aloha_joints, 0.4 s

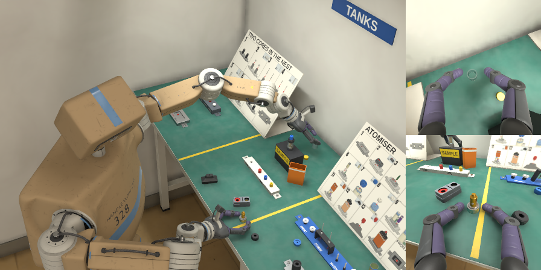R joints 93 -7 -136 98 25 -52 -168, 432 150 10, 61 73 -31, 76 -64 0, 34, tips 0 -26 146, 0 25 147. L joints 108 46 -129 49 -32 6 -149, 652 583 52, 67 20 -72, 28 -96 0, 40, tips 0 29 146, 0 -28 147. Torso joints 365. Base. Camera 540 -931 1227, -17 76 -62, 98 21 -1
[1.878, 0.806, -2.248, 0.852, -0.563, 0.102, -2.594, 0.32, 0.000, 0.029, 0.146, 0.000, -0.028, 0.147, 1.622, -0.119, -2.366, 1.715, 0.433, -0.910, -2.934, 0.27, 0.000, -0.026, 0.146, 0.000, 0.025, 0.147, 0.365, 0.000, 0.000, 0.000]

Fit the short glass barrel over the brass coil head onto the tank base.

[1.819, 0.803, -2.244, 0.824, -0.515, 0.104, -2.591, 0.30, 0.000, 0.027, 0.146, 0.000, -0.025, 0.147, 1.622, -0.119, -2.366, 1.714, 0.432, -0.910, -2.934, 0.27, 0.000, -0.026, 0.146, 0.000, 0.025, 0.147, 0.365, 0.000, 0.000, 0.000]
